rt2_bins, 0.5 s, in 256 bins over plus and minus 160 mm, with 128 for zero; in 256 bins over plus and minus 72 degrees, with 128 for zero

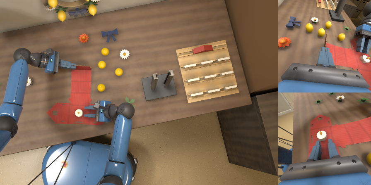R 398 -35 20, -9 82 -56, 99 12 1, 26. L 594 65 62, 7 -84 -53, -99 -13 7, 2. Base. Camera 313 -299 1410, 15 3 -99, 16 -99 -1

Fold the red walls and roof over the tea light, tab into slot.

0 128 128 128 128 128 128 185 112 127 135 133 91 127 254 128 128 128
